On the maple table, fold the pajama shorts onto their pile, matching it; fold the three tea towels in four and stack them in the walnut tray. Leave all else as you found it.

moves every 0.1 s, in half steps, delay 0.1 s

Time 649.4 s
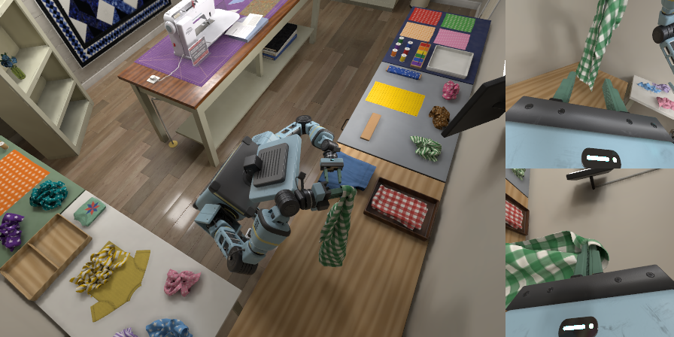C555 R567717372597510523510401502002e470768330 L577805435495504400400500505051e554831557

hold
hold
hold
hold
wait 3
R500500500498502500500 L500502498
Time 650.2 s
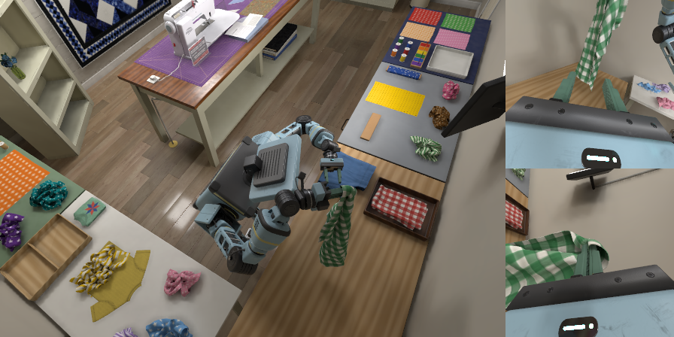C555 R567717372597510523510401502002e470768330 L577805435495504400400500505051e554831557

R500500500498502502500 L499506496500498500500
R502500500500504502500 L497512492
R504500497500508502500 L496516488500496500497
R504500497499512504500e508494511 L497520482500494500500
R502500498499514504500 L495524481502494500500
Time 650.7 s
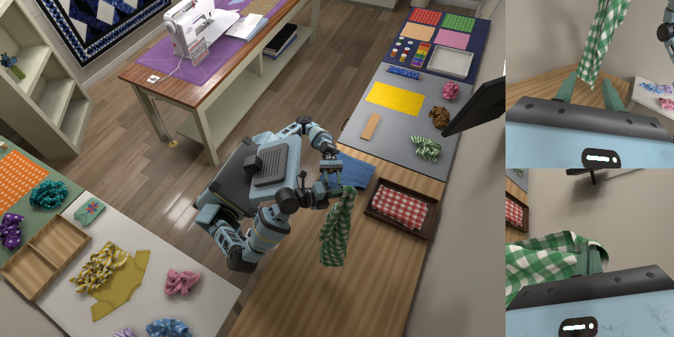C555 R567717372598513517512401502002e471767332 L576809432498504400400500502048e554831556

R504502499499514504500e510494513 L497530478502494500500
R504500499499516504500 L496534474500494500500
R508500497501518504500e517494518 L494536473500492500500
R506500497500520502500e521498519 L494536473502490500497
R506502497500520502500e521500519 L494536473502492500500
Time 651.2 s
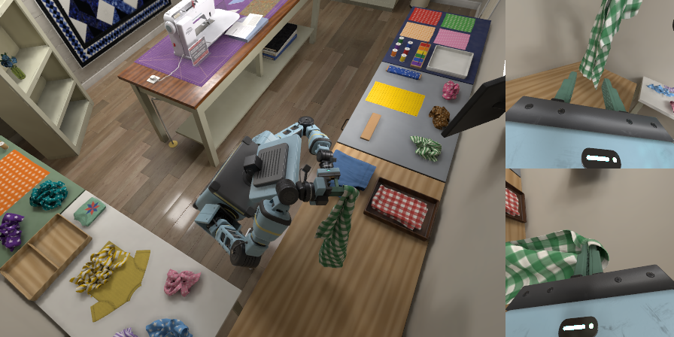C555 R568717372599516503516401500002e473765335 L575817426504505400400500496047e556832554

R504500497498518500500e521496519 L494536473500494500500
R504498497498520500500 L493538471500492500500
R506500497500520500500e513492518 L493540469500490500500
R504498497500520498500 L495538470500490500500
R506500497500520498500 L498536472500490500497
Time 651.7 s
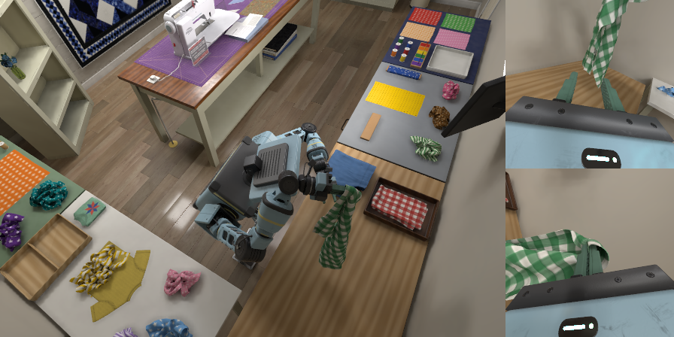C555 R570717371597516483516401497002e478763341 L573828417513505401401500487045e559843546

R504500497497518496500e509494517 L498536472498492500500
R504500497497516496500 L496534474498492500500
R504498497499516496500 L496530476500492498500
R502496500499514494500 L497524478500492498500
R502498500499512494500 L497524482500494500500
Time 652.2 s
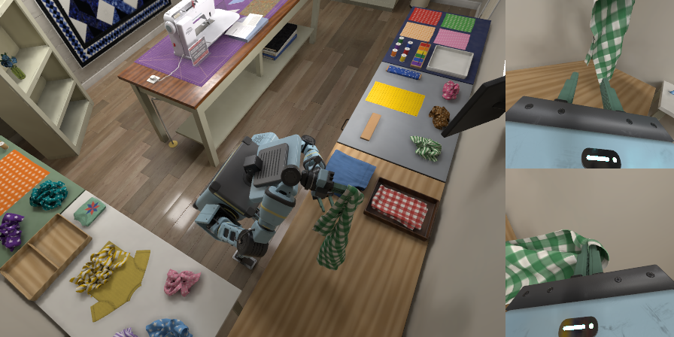C555 R570717370594513468512401496002e480762345 L572837410520504402402500480042e557860537

R502500500499510496500 L498520486498496500500
R502500500500506498500 L498514490498496500500
R502500500500504498500 L499508492
L497504496
hold
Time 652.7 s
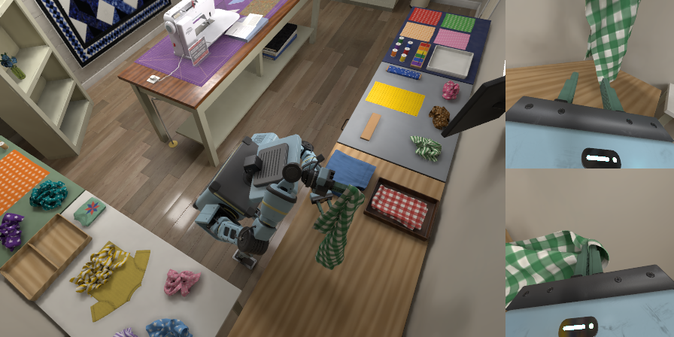C555 R571717370592510463509401496002e480761346 L572840407523503403403500477042e554866533

L500500500
hold
L500500500
hold
hold
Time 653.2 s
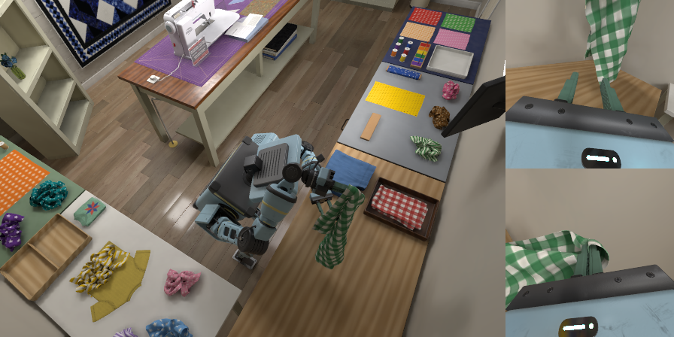C555 R571717370592510463509401496002e480761346 L572840407523503403403500477042e554866533

hold
hold
hold
hold
hold
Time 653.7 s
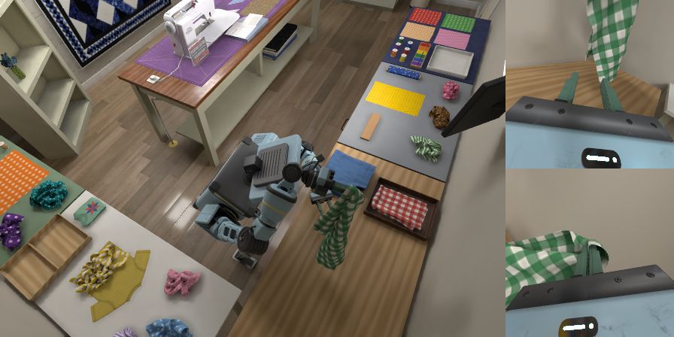C555 R571717370592510463509401496002e480761346 L572840407523503403403500477042e554866533

hold
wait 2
L504500489500500500496
L508500476500500500491
L514500461
L520502448500500500495
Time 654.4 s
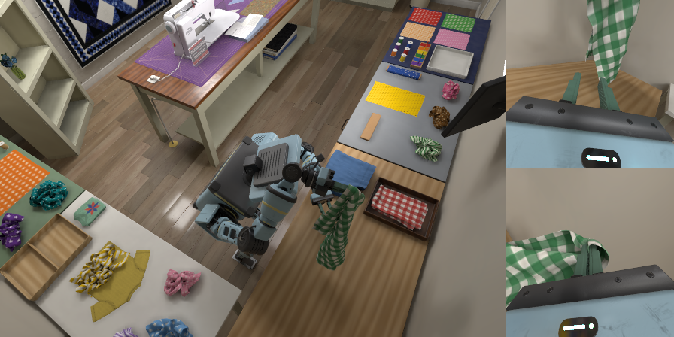C555 R571717370592510463509401496002e480761346 L573840404523503403403500477033e556867528

L524502437
L524502433
L522500438
L519500444
L514502451
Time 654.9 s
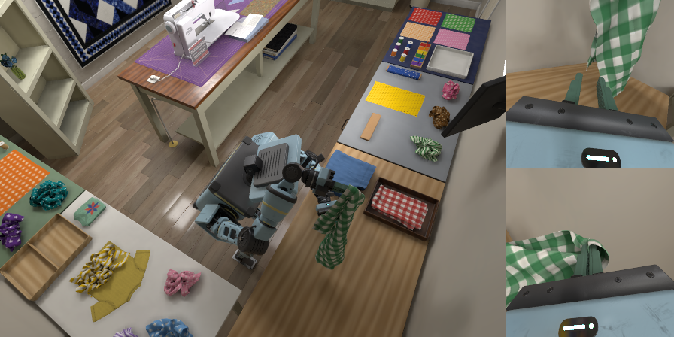C555 R571717370592510463509401496002e480761346 L578841389523503403403500477028e560869514

L513502455500500500497
L511502458
L510500462
L507500470
L505500481
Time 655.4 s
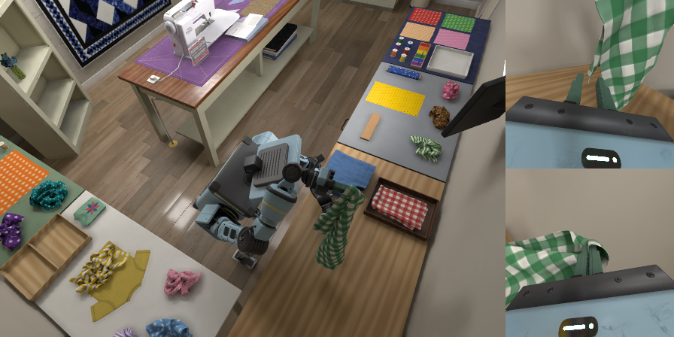C555 R571717370592510463509401496002e480761346 L582841377522503403403500477025e562868502

L503502491
hold
hold
hold
L499504496
L501508492
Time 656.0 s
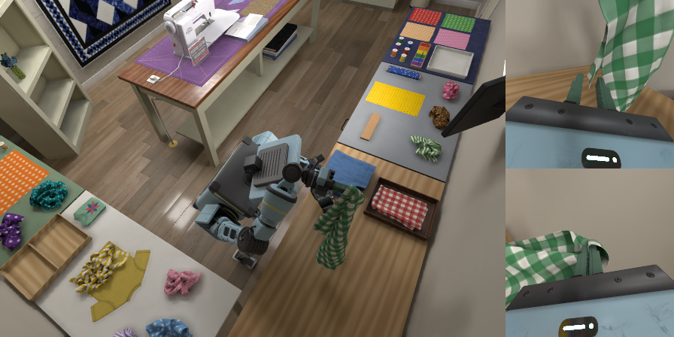C555 R571717370592510463509401496002e480761346 L583841374523503403403500477025e562868499

L502508488
L502508489
L501504494
hold
hold
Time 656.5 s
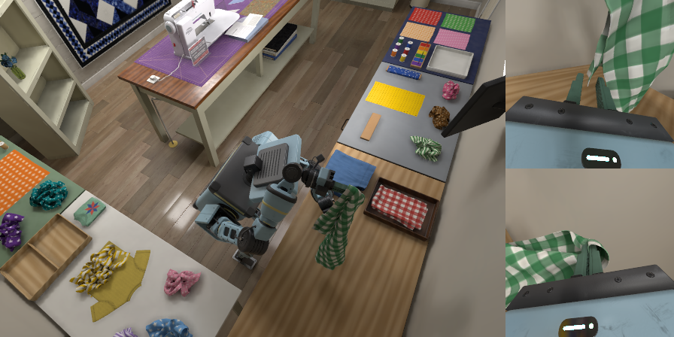C555 R571717370592510463509401496002e480761346 L583843372522503403403500477025e562869497

L500500500500500500491
hold
hold
hold
L500500500500500500484
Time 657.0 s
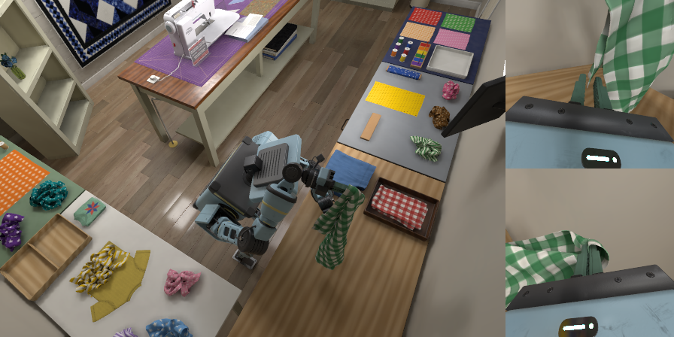C555 R571717370592510463509401496002e480761346 L583843372522503403403500478016e562869497

hold
hold
hold
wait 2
R498500498502500500500 L500500502
R498502498504500499500 L501498506502498498500
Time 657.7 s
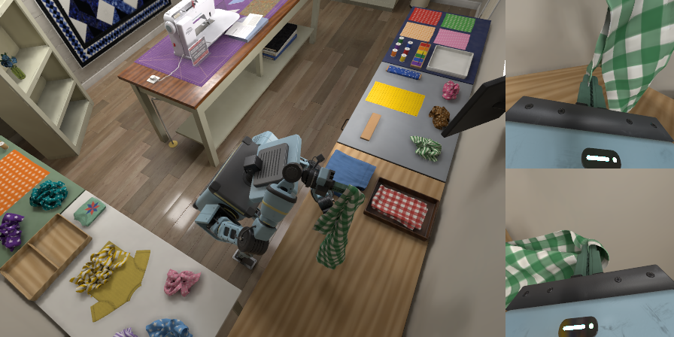C555 R571717370592510463509401496002e480761346 L583843372522503403403500477002e562869497

R495504495508498497500e507510491 L504496512504498497500
R495506493512496496500 L504496515504498497500
R493510491517496495500 L507496519503498495500
R491510491521496495500 L508496523505498493500
R490512489523496494500 L508492527507498493500
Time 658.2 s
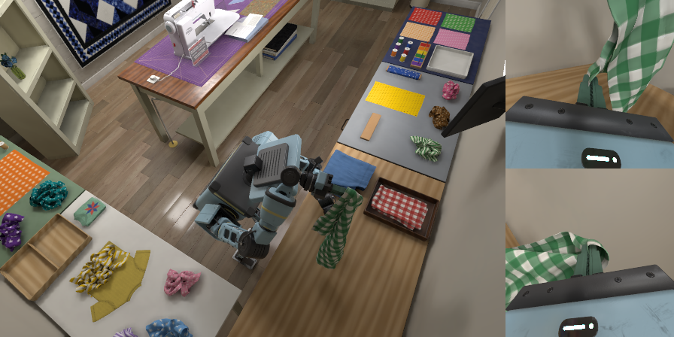C555 R569719368594512467507401485002e481764343 L584842375525505403403504476002e562868500

R488514488527496494500 L509490529507498493500e515476532
R488516486529494493500 L511490533507498493500
R486514486531494493500 L512492535507498491500
R485516484533494493500 L510490537509496491500
R486518486536494494500 L510488537509496491500
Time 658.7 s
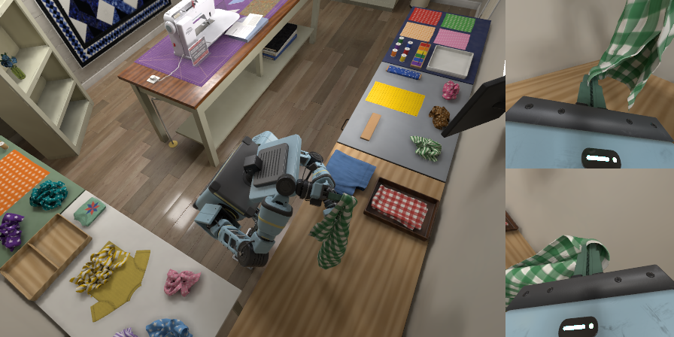C555 R566722365596513474502409459002e480769336 L587840384527510404404512474002e566862508

R485520484536494494500 L512488537509496491500
R485520484536494494500 L512488539509498491500
R485520484536494496500 L510488539511498490500
R483520484536494496500 L512488537511496490500
R483520484534496497500 L510488535511496490500
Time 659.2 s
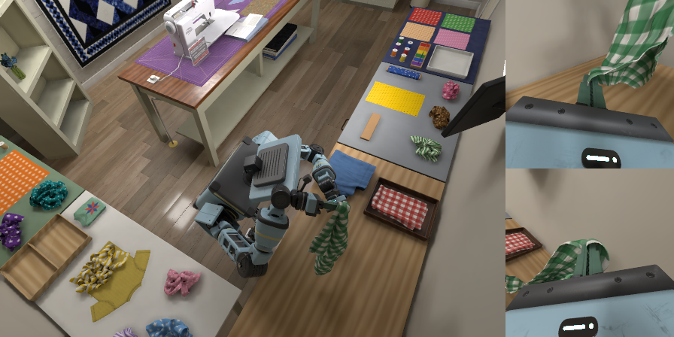C555 R562728361598516485501427431002e478777329 L590836395531516406407523473002e568855518

R485520484534496499500 L510486535511498490500
R486520486532496499500 L507486533509498491500
R488520486531496501500 L507488529509498491500
R488520488529496502500 L506486527509498491500
R486518486527496502500 L506486527511496492500
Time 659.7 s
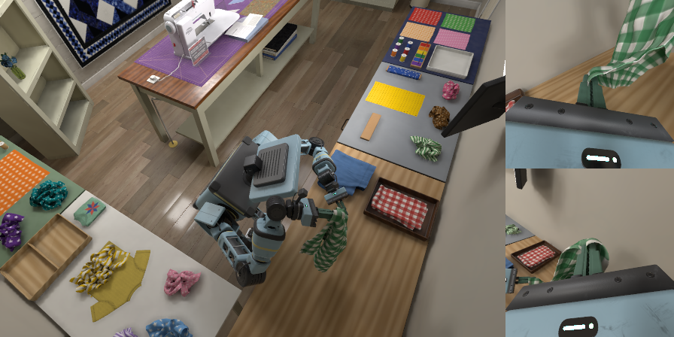C555 R558734357598518494503454411002e476786322 L592832404535521409410535473002e568847527

R486520486527496504500 L504486528511496492500
R486520486529496505500 L502484526511498490500
R486522486529496505500 L504484526511498490500
R486524488527496506500 L504484528511498492500
R486524486528496508500 L502482528513498492500
